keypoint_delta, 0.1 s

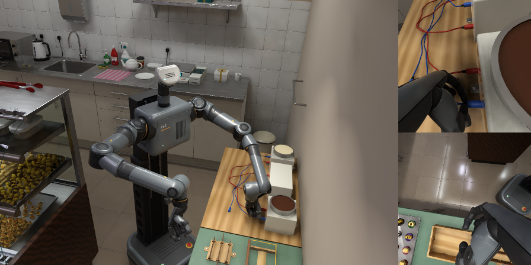R -28 1003 890, 49 58 -65, -55 78 28, 13, tips 17 26 108, 26 67 109, 6 44 75, -13 40 67. L 357 1222 1227, 35 83 -44, 15 -51 -84, 0, tips 17 -36 107, 25 -55 109, 6 -44 66, -13 -42 59. Base. Camera 1254, 2 49 87, 100 -3 0

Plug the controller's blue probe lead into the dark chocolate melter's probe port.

R500500500502496499497503501t500500500i500499500m500500500r500500500 L501500500502494491498506509t500510502i501488499m500500507r500502507 B500500500
